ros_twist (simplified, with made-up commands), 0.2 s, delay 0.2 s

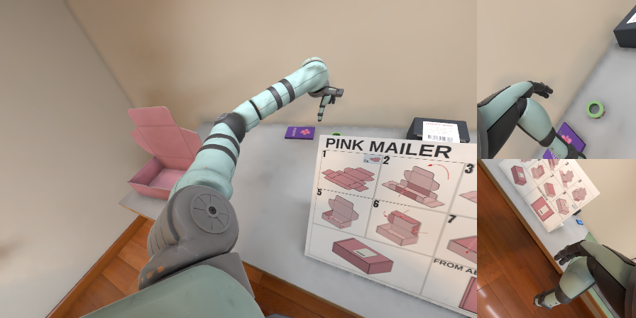R 418 -341 143, 0 0 -100, 64 76 0, 66, tips 13 0 104, 18 78 106, 3 79 105. L 648 524 143, 7 2 -100, -90 -43 -7, 81, tips 13 21 98, 17 -100 98, 3 -100 99. Base. Head 66 34. Camera 160 81 492, 18 75 -63, 88 -41 -23

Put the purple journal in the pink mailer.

right_twist: {linear: {x: 0.002, y: 0.001, z: -0.001}, angular: {x: 0.00, y: 0.00, z: 0.00}}
right_gripper: {position: 0.066}
right_thumb: {thumb_x: 0.000, thumb_y: 0.000, thumb_z: 0.000}
right_index: {index_x: 0.000, index_y: 0.000, index_z: 0.000}
right_middle: {middle_x: 0.000, middle_y: 0.000, middle_z: 0.000}
left_twist: {linear: {x: -0.057, y: 0.184, z: -0.119}, angular: {x: -0.05, y: 0.07, z: 0.54}}
left_gripper: {position: 0.081}
left_thumb: {thumb_x: 0.000, thumb_y: 0.000, thumb_z: 0.000}
left_index: {index_x: 0.000, index_y: 0.000, index_z: 0.000}
left_middle: {middle_x: 0.000, middle_y: 0.000, middle_z: 0.000}
cmd_vel: {linear: {x: 0.000, y: 0.000}, angular: {z: 0.00}}
head: {pan: 0.00, tilt: 0.00}
